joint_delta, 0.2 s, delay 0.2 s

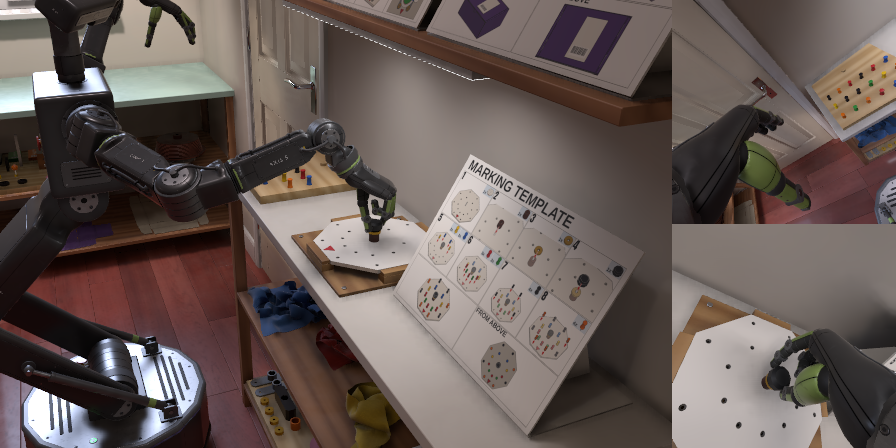R joints 68 67 -46 70 63 -73 16, 554 -559 73, -1 0 -100, 95 -32 -1, 7, tips -1 32 125, 30 63 126, 6 45 70, -10 42 62, -22 41 56. L joints 147 51 -79 119 114 -106 73, 288 174 343, 0 0 -100, -100 0 0, 96, tips 15 12 123, 21 -106 124, 4 -106 125, -13 -107 122, -28 -104 102. Torso joints 326. Base. Camera -25 -1737 685, 35 84 -42, 92 -38 0

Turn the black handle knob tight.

R500500500501499499501494t515506498i490493497m500500500r500500500l500500500 L500501500500500500500500 B500500500
